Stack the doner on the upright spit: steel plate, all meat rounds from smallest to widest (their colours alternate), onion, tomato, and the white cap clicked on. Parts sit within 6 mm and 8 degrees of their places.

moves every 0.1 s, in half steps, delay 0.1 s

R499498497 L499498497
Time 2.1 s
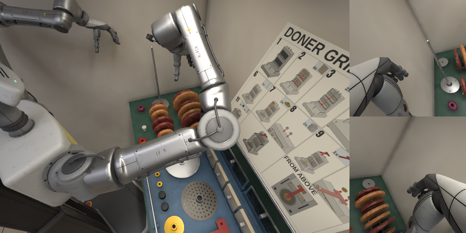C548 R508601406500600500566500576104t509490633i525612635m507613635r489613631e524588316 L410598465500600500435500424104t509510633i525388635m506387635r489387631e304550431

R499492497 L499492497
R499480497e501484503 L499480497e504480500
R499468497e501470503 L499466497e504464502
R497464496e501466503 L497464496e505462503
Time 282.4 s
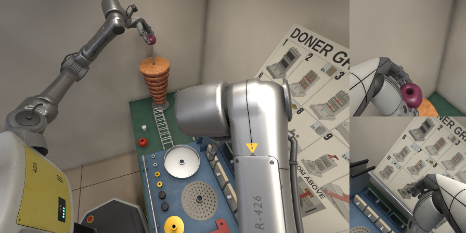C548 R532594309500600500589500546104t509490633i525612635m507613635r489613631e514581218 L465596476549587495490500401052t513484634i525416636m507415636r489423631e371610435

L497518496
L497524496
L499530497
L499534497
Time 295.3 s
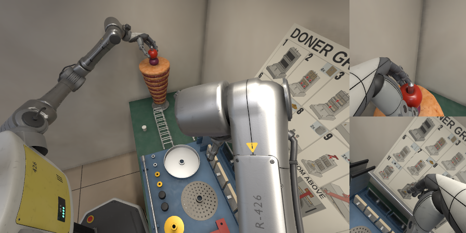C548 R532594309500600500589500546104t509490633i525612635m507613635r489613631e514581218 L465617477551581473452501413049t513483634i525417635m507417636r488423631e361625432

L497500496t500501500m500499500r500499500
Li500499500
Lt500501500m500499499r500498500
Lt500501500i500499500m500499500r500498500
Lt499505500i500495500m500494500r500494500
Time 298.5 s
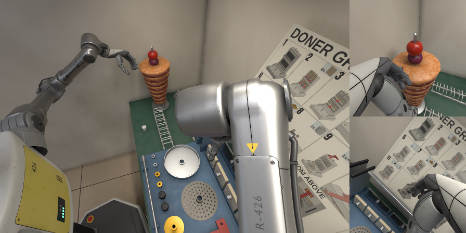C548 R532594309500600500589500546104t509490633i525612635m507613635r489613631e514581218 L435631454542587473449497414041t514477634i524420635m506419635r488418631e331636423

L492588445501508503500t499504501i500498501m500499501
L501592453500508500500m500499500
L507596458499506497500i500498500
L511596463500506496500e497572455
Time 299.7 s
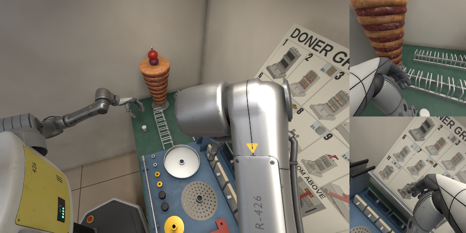C548 R532594309500600500589500546104t509490633i525612635m507613635r489613631e514581219 L436693427542586469440500420045t514480634i525418635m506418635r488418631e321675392

L495532481
hold
hold
hold
hold
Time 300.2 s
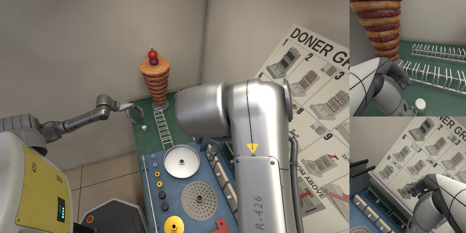C548 R532595309500600500589500546104t509490633i525612635m507613635r489613631e514581219 L435699424541586469440500420045t514480634i525418635m506418635r488418631e320678386

hold
L500498500
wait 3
L511520488
L523542479498500499500
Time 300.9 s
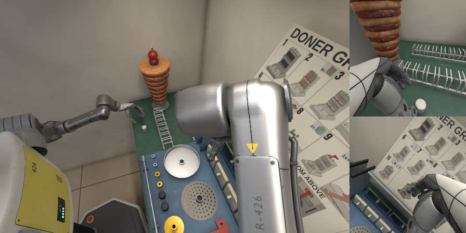C548 R532595309500600500589500546104t509490633i525612635m507613635r489613631e514581219 L436699424541586469440500420045t514480634i525418635m506418635r488418631e320678386

L527550476
L522552480
L511546488
L503538495
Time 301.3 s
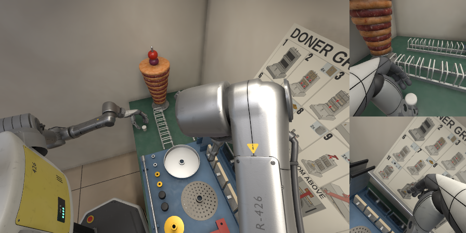C548 R532595309500600500589500546104t509490633i525612635m507613635r489613631e514581219 L441711420541585468440500420045t514480634i525418635m506418635r488418631e325684381

L498522499
L498506499
hold
Lt500497500i500502500m500502500r500502500
Lt501494500i500505500m500505500r500506500
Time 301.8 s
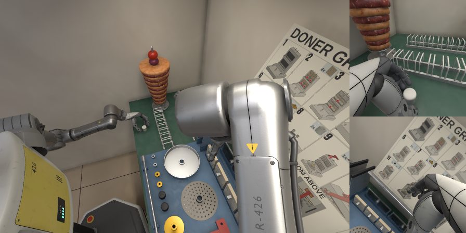C548 R532595309500600500589500546104t509490633i525612635m507613635r489613631e514581219 L441715420541585468440500420045t514480634i525418635m506418635r488418631e325686378

Lt501491500i500508500m500509500r500509500
Lt502490500i500510500m500510500r500510500
Lt502489500i500511500m500511500r500511500
Lt501496500i500506500m500504500r500505500
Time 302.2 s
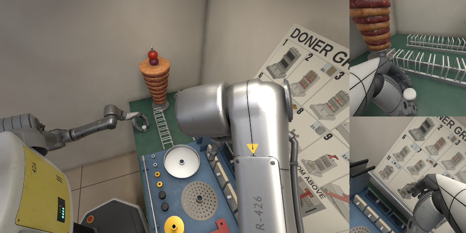C548 R532595309500600500589500546104t509490633i525612635m507613635r489613631e514581219 L441715420541585468440500420029t515471634i525426635m506426635r488427632e325686378

Lt500497498i500502499m500500499r500503500
Lt500495498
Lt501491498i499504499m500503499r500502500
Lt501493499i499505499r500504500
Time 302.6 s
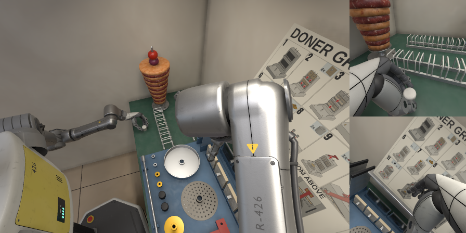C548 R532595309500600500589500546104t509490633i525612635m507613635r489613631e514581219 L441715420541585468440500420024t515469634i525429635m506429635r488432632e325686378

Lt500494499i499506499
hold
hold
L498468499
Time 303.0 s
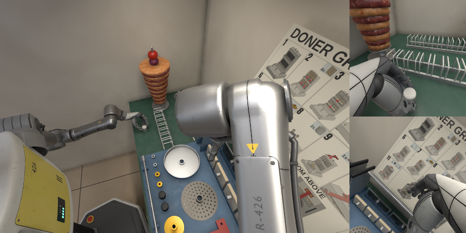C548 R532595309500600500589500546104t509490633i525612635m507613635r489613631e514581219 L441715420541585468440500420023t515469634i525429636m506430635r488436632e325686378

L500438500
L502414505502498501500
L503400511
L505394519502498501500
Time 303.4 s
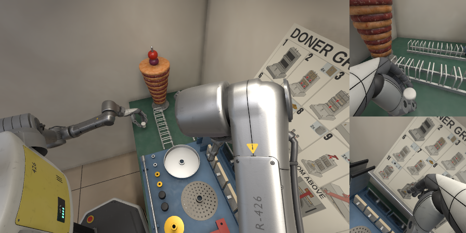C548 R532595309500600500589500546104t509490633i525612635m507613635r489613631e514581219 L442704420541586469440500420023t515469634i525429636m506430635r488436632e326684383

L507396524504498502500
L510396528503498504500
L509396530503498504500
L509396530504496502500
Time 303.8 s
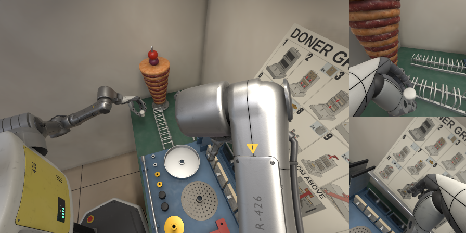C548 R532595309500600500589500546104t509490633i525612635m507613635r489613631e514581219 L443681426541587472442501419023t515469634i525429636m506430635r488436632e330675397

L509398530504496502500
L510398531
L512398532502498501500
L512398532503496499500
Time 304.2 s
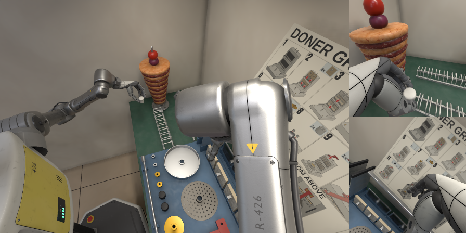C548 R532595309500600500589500546104t509490633i525612635m507613635r489613631e514581219 L446659433540588474444501417023t515469634i525429636m506430635r488436632e337664411

L512400532503496499500
L514400533503496499500
L516400536503496499500
L518402537502496496500
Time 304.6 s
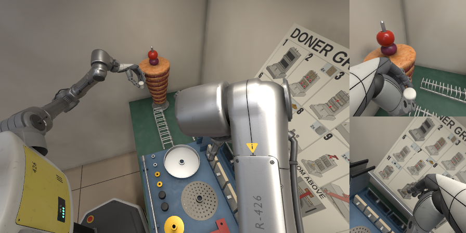C548 R532595309500600500589500546104t509490633i525612635m507613635r489613631e514581218 L449638441541588477446502416023t515469634i525429636m506430635r488436632e345650422

L520404538500496496500
L522406542501496494500
L527410547501494494500
L527414554499494493500
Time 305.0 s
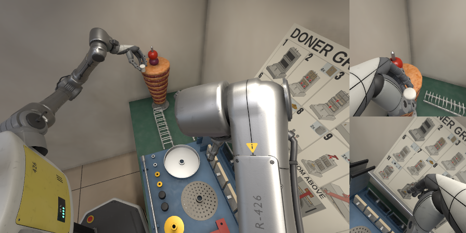C548 R532595309500600500589500546104t509490633i525612635m507613635r489613631e514581218 L454617450543587478448504414023t515469634i525429636m506430635r488436632e353635429

L528420561498494495500t500493499m500502500
L530432569497494496500
L531442576496494500500
L527460572496494500500t500493498
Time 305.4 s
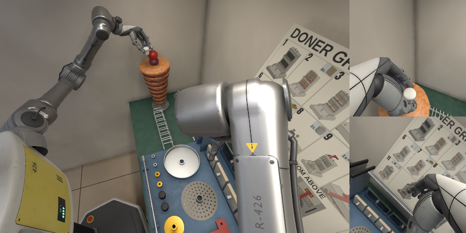C548 R532594309500600500589500546104t509490633i525612635m507613635r489613631e514581218 L461600464547586478452503412023t515469635i525429636m506430636r488436632e364622433

L518476558497496501500
L510490531
Lt500493498
L499500497t500493498
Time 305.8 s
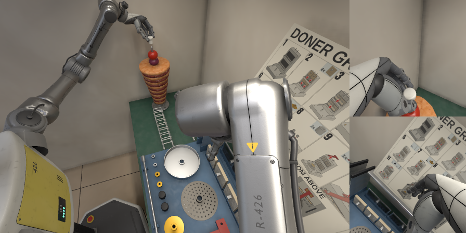C548 R532595309500600500589500546104t509490633i525612635m507613635r489613631e514581218 L465594476546585476454500411023t515469634i525429636m506430636r488436632e373613434

L499498497500498500500t500493499
Lt500493499
Lt500493499
Lt500493498
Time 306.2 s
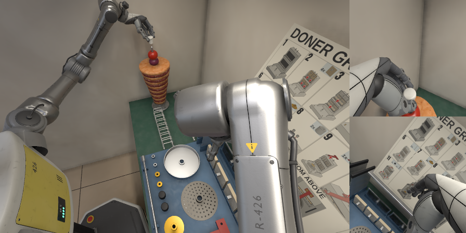C548 R532594309500600500589500546104t509490633i525612635m507613635r489613631e514581218 L465594477546585476455500411023t515469635i525429636m506430636r488436632e373613434

Lt500493498
L498498495t500493498
Lt500493498
Lt500493499
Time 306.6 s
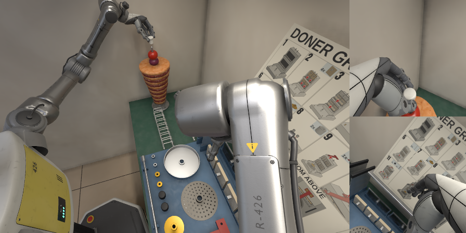C548 R532595309500600500589500546104t509490633i525612635m507613635r489613631e514581218 L465595476546585476455500411023t515469634i525429636m506430636r488436632e373613434

Lt500493499
Lt500493499
Lt500493498
L497500496t500493498
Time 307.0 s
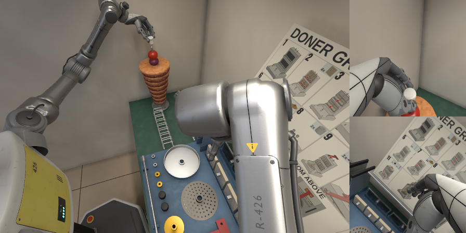C548 R532595309500600500589500546104t509490633i525612635m507613635r489613631e514581218 L465595476546585476455500411023t515469635i525429636m506430636r488436632e373613434

L497504494502500501500t500493498
L497510494t500493498m500502499
L496516495t500493498
L497518496t500493499
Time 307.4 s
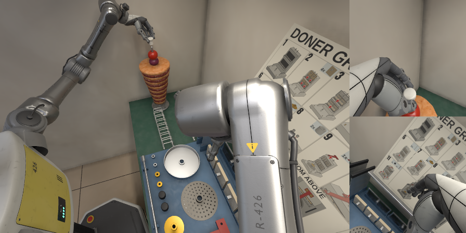C548 R532595309500600500589500546104t509490633i525612635m507613635r489613631e514581218 L465596476546586477455500411023t515469634i525429636m506430636r488436632e372614434

L499520497t500493499
L500520496t500493499
L498520495t500493498i500504499
L497514496t500496499i500502499m500501499
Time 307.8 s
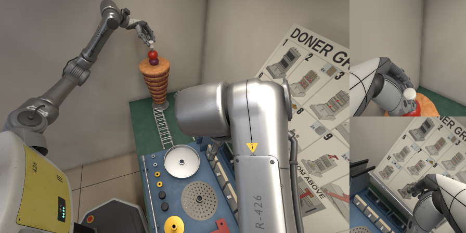C548 R532594309500600500589500546104t509490633i525612635m507613635r489613631e514581218 L465601476546586477455500411023t515469635i525430636m506430636r488436632e371618434

Lt500501500i499500500m500501500
Li500499500m500499500r500499500
L497498496t500501500i500499500
Lt500501500i500499500m500498500r500498500
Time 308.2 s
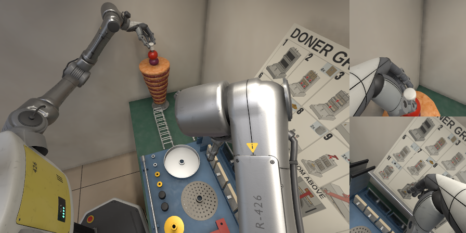C548 R532595309500600500589500546104t509490633i525612635m507613635r489613631e514581218 L465603476546586477455500411025t515470635i525429636m506430636r488436632e370619434

Li500499500r500498500
Lt499505500i500495500m500495500r500494500
Lt499507500i500492500m500493500r500489500
Li500494500r500489500
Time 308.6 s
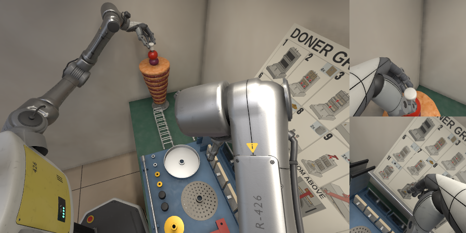C548 R532595309500600500589500546104t509490633i525612635m507613635r489613631e514581218 L465603476546586477455500411028t515472635i525426636m506427636r488433632e370619434

Li500498500r500491500
hold
hold
hold
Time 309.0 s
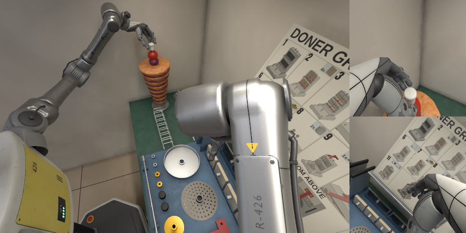C548 R532594309500600500589500546104t509490633i525612635m507613635r489613631e514581218 L465603476546586477455500411040t514478635i525421636m506421636r488421632e370619434

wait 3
L499480497
L499466497
L499462497
L499470497
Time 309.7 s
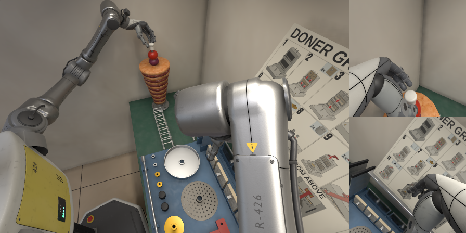C548 R532595309500600500589500546104t509490633i525612635m507613635r489613631e514581218 L465600476546586477455500411040t514478635i525421636m506421636r488421632e371617434

L505480507
L513488521
L518496526
L514504524
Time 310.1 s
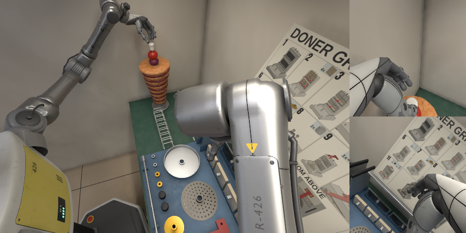C548 R532594309500600500589500546104t509490633i525612635m507613635r489613631e514581218 L466596479546586476455500411040t514478635i525421636m506421636r488421632e374613434

L507510513
L501514503
L499514497
L497514496
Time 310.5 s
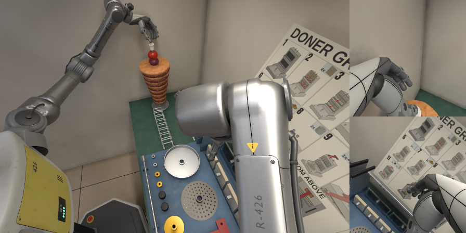C548 R532595309500600500589500546104t509490633i525612635m507613635r489613631e514581218 L468598483546586476454500411040t514478635i525421636m506421636r488421632e377613434

L499520497t500500499
L501524498
L504528500
L504530502
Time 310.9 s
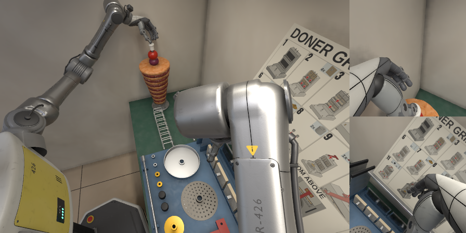C548 R532594308500600500589500546104t509490633i525612635m507613635r489613631e514581218 L468599482546585476455500411037t514475633i525421636m506421636r488421632e376614434

Lt499504502
L503526504t499505502
L503516506
L504502505t499507503
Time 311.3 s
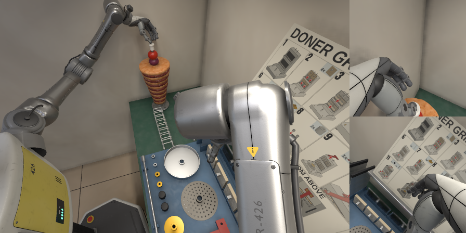C548 R532594308500600500589500546104t509490633i525612635m507613635r489613631e514581219 L468599481546585476455500411036t515474633i525421636m506421636r488421632e376614434

L502488501t499506502
L497478496
L489476483t500501500
L483482468t500498499
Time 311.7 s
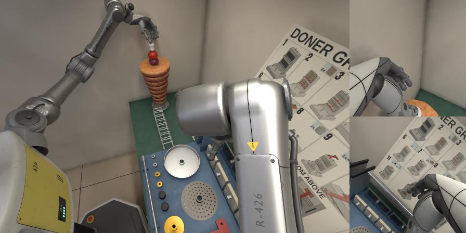C548 R533595310500600500589500546104t509490633i525612635m507613635r489613631e514581219 L469597483546586476455499411042t513480635i525421636m506421636r488421632e377612434

L481494464t501497499
L482504470
L490522481
L498532492
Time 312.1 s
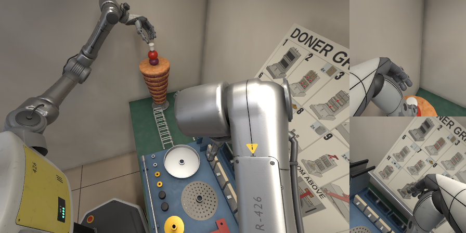C548 R532594309500600500589500546104t509490633i525612635m507613635r489613631e514581218 L465596477546586477455501411040t514477634i525421636m506421636r488421632e373614434

L499532497
L497522496
L497510496
hold
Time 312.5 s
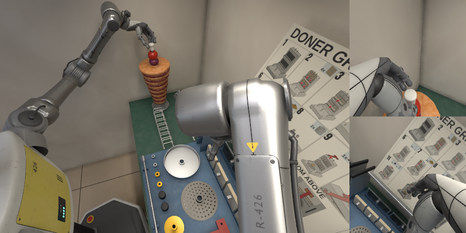C548 R532595309500600500589500546104t509490633i525612635m507613635r489613631e514581218 L465603476546586477455500411040t514477634i525421636m506421636r488421632e370619434

hold
hold
Lt501496500i500504500m500504500r500504500
Lt501495500i500506500m500506500r500506500
Lt501495500
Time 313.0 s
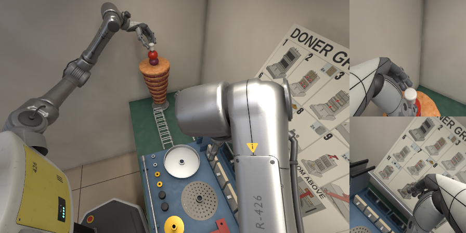C548 R532595309500600500589500546104t509490633i525612635m507613635r489613631e514581218 L465603476546586477455500411036t514476634i525423636m506423636r488423632e370619434

Lt501496500i500506500m500506500r500506500
Lt501496500
Lt500499500i500501500m500501500
Lt500499499i500502499m500500499r500505500
hold
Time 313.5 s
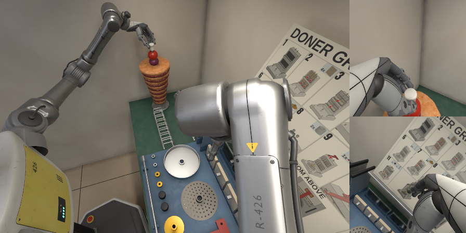C548 R532594309500600500589500546104t509490633i525612635m507613635r489613631e514581218 L465603476546586477455500411025t515471634i525429636m506429636r488430632e370619434

L498494495t500497499i500504499m500503499r500505500
L498486495t500497500
L497478496
L497474496
